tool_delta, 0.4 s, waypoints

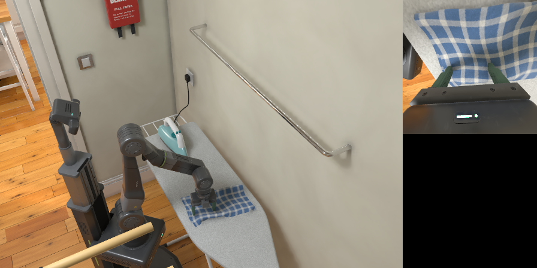R -26 1472 1105, -1 100 0, 97 1 25, 85. Camera 2372, -2 67 74, 100 3 0

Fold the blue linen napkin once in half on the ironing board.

R506499507500500500500
